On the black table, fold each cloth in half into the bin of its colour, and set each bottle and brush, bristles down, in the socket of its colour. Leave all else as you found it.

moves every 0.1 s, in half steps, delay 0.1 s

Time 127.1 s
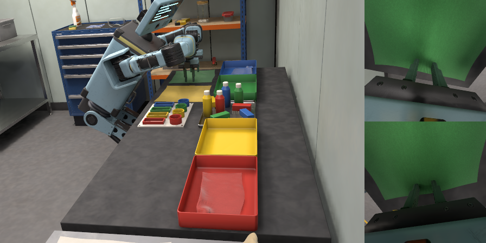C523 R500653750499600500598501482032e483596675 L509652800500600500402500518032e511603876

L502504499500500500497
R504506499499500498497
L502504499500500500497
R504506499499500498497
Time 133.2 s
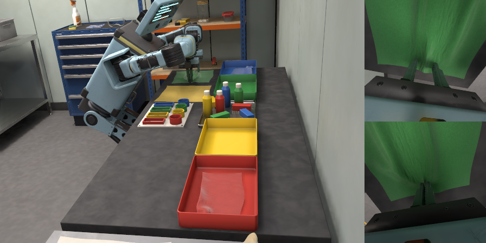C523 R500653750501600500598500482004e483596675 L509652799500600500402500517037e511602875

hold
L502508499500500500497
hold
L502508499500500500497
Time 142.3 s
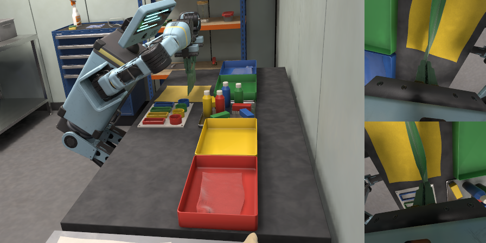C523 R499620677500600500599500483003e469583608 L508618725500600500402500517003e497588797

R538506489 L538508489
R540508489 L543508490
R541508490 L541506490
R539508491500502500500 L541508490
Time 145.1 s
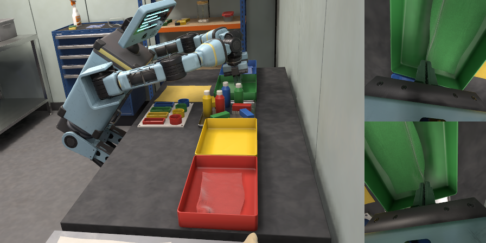C523 R559645664514599498597486482003e484601631 L568644713514599498403514518003e505603765

R526522497499500496500 L526520495499500496500
R520516496499500496500 L520516496
R513510496 L512512497
R508506498499500498500 L506506498499500498500
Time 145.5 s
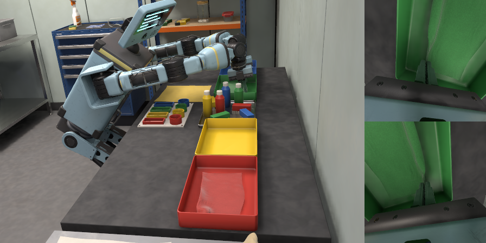C523 R564649663516599497597484482003e485603634 L573648712516599497403516518003e505605761

L502502499
hold
hold
R500498500500500500521 L500500500500500500521
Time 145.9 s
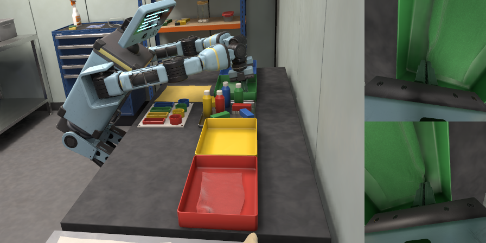C523 R565650663517598497597483482003e485603634 L574648712517599497403517518003e505606761

hold
hold
hold
hold
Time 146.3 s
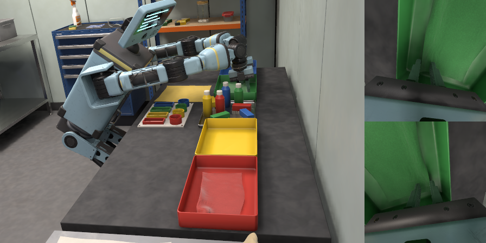C523 R565650663517598497597483482024e485603635 L574648712517599497403517518024e505606761

hold
R498490501 L500490500
R498480501 L500478500
R500468500 L499466498
R498462501 L498462499
R496460501501500502500 L496460501
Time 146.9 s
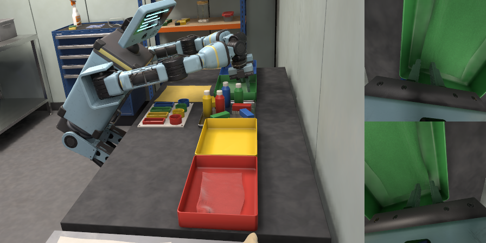C523 R565645663517598497597483482024e485600636 L574643712517598496403517518024e504602759

R492462500501500504500 L495462504501498502500
R486464502501500504500 L487464504502498506500
R480466504501500504500 L480466504502500506500
R474468505500500506500 L474466503502500506500
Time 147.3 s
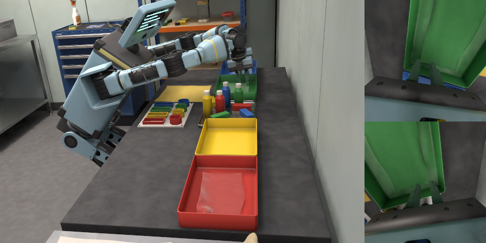C523 R563636664515599497597485482024e484596637 L572635712514599497403515517024e503598758

R469470507500500506500 L469470507502500506500e496478524
R462470507502500506500 L463472508501500504500e500476535
R458474506502500506500e484474467 L461474509501500504500
R464480506501500504500e489476474 L466478505502500506500
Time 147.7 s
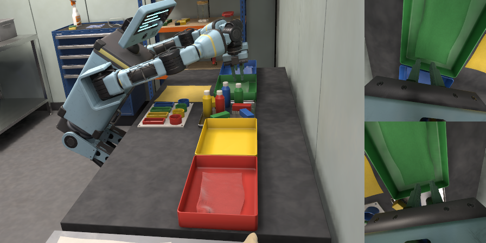C523 R556630665511599498598489482024e483594634 L565629713512599498402512518024e503595763

R474484505 L472484504
R486496502501500502500 L484496502
hold
hold
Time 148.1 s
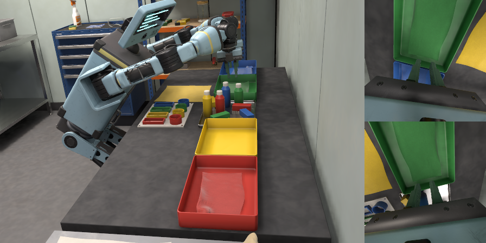C523 R550627666509600498598491482024e481590629 L559625714509600499402509518024e502592767

hold
hold
hold
R490502501501500502520 L492502502498500501520
R478502504 L480502504499502502500
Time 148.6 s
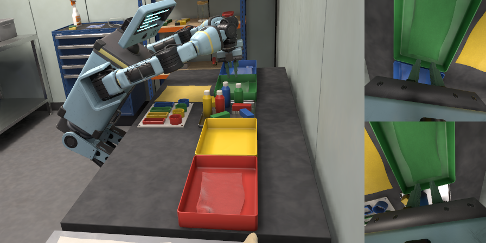C523 R550627666509600498598491482024e481590629 L559625714509600499402509518025e502592767

R464502506501502502500 L466502505
R452504507501504502500 L454504507501502504500
R444508508501504504500 L444508509501502504500
R438510509502502506500 L441510511501504504500
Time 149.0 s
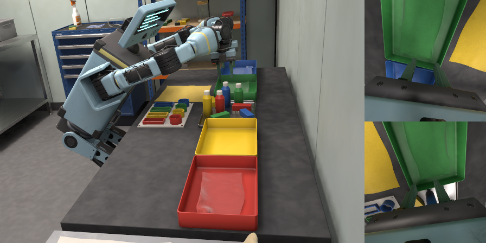C523 R540628667507600499598493480044e478590620 L549627716507600499402507520044e503593777

R434512510502502506500 L439512511501504504500
R432514511501504504500 L439512511500504506500
R435514512501504504500 L439514511
R435516512502504506500 L439516511502502506500e495502533
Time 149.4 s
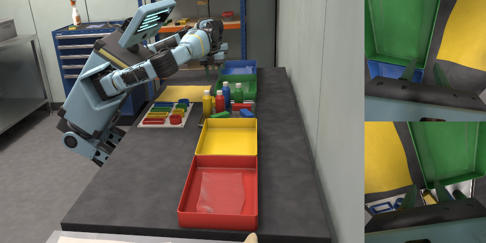C523 R525631670504600499597496478044e475591612 L536630719504600499403504522044e502596786

R436516510502504506500 L439516511502504506500
R436516510502502506500 L438516509501504504500
R434518510 L436518510
R432520511e486496479 L435516512
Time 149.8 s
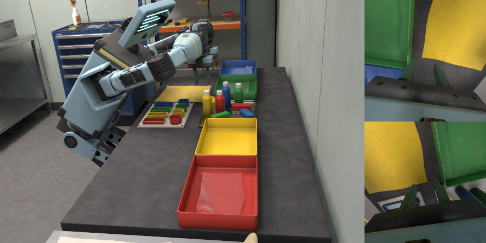C523 R513634672501600500597499476044e473591608 L523633721501600500403501524044e501596791

R429518512501502502500 L433518513
R423520514 L429522512
R425524513 L429524512499500502500e493504525
R430528511 L432526511e493504525
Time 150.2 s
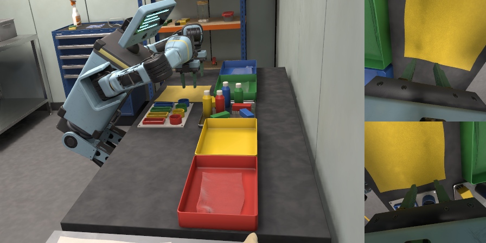C523 R496639675500600500597500475044e470591603 L508637723501600500403501524044e500598797

R442532508 L445530511e496506514
R458534506 L460534507
R476536505 L478536504
R490538503 L490538503
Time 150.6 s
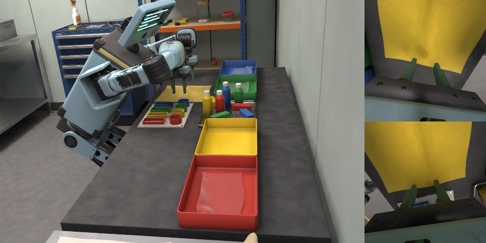C523 R484647676500600500597500475044e469593601 L497645726500600500403500524044e499601802

R498532501 L498532501
R500526500 L499526498
R500520500 L500518500
R500512500 L500512500
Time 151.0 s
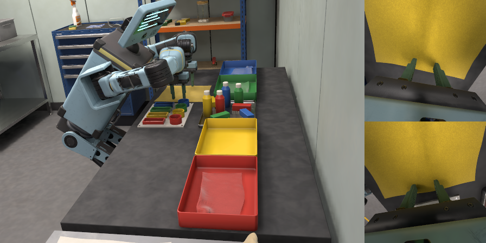C523 R484652677500600500597500475044e470596601 L497651726500600500403500524044e500604802

R502508499 L500510500
R502508499 L500508500
hold
hold
R502508499499500498497 L500508500500502500497
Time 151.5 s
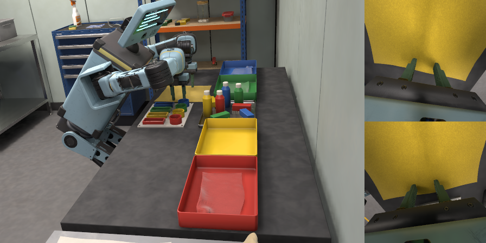C523 R484653677499600500597501475044e470597601 L497652726500600500403500524044e500605802

hold
L502506499500500500497
R504508499499500498497
L504506499500500500497
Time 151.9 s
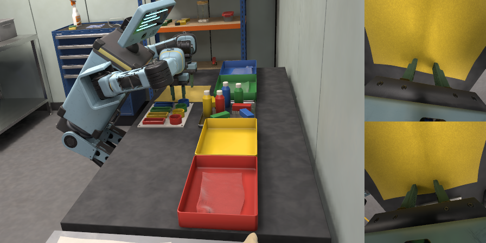C523 R484653677499600500597501475040e470597601 L496652726500600500403500525040e500605802

R504508499499500498497
L502506499500500500497
R504508499499500498497
L502506499500500500497
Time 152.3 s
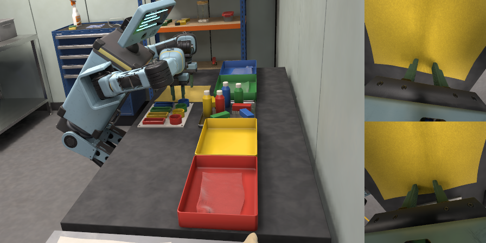C523 R484653677499600500597501475038e470597601 L497652726500600500403500525036e500605802

R506508498499500498497
L502506499500500500497
R506508498499500498497
L502506499500500500497
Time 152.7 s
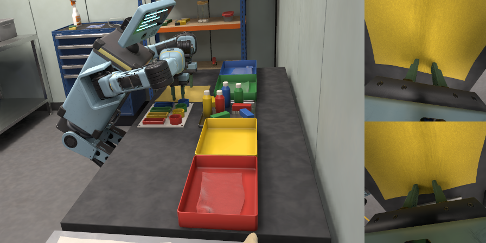C523 R484653677499600500597501475033e470597601 L496652726500600500403500524032e500605802

R504508499499500498497
L502506499500500500497
R504508499499500498497
L502506499500500500497
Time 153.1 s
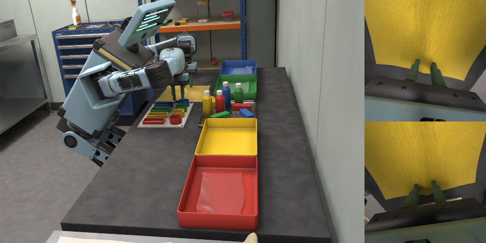C523 R484653677499600500597501475031e470597601 L496652726500600500403500524028e500605802

R506508498499500498497
L502506499500500500497
R504508499499500498497
L502506501500500500497
